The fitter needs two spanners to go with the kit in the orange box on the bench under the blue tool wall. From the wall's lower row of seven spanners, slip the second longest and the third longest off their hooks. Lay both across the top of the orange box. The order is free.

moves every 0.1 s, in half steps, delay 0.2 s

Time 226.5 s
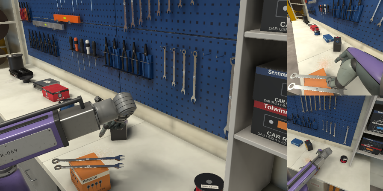C520 R459628484445583510525505597032t515512622i515583623m506536587r492531578l482532570e459592442

R498500498
hold
hold
hold
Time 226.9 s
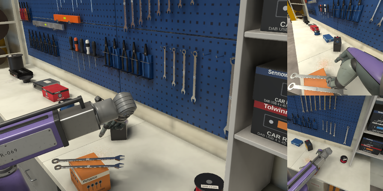C520 R459628484445583510525505597032t515512622i515583623m506536587r492531578l482532570e459592442

hold
hold
hold
hold
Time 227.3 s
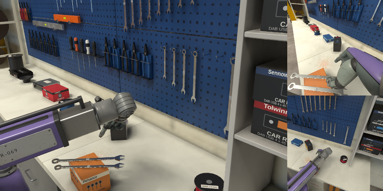C520 R459628484445583510525505597032t515512622i515583623m506536587r492531578l482532570e459592442

done
